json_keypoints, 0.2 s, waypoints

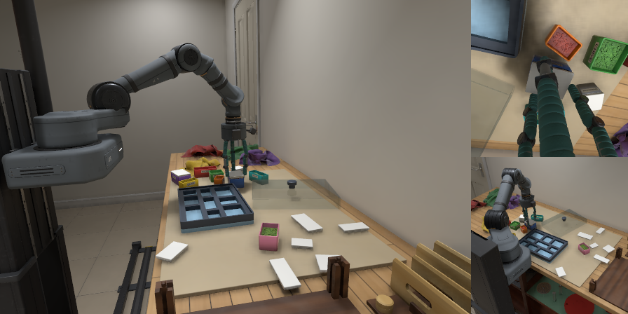R 546 330 71, 0 0 -100, -86 50 0, 68. Base. Camera 355 -786 396, 17 96 -23, 98 -18 -3
{"arm": {"points": [545.2, 329.7, 191.1, 583.5, 307.7, 71.2, 507.9, 352.0, 71.0]}, "base": [0.0, 0.0, 0.000]}

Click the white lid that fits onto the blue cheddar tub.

{"arm": {"points": [545.0, 329.5, 186.1, 580.2, 309.7, 66.3, 511.3, 349.9, 65.9]}, "base": [0.0, -0.1, 0.000]}
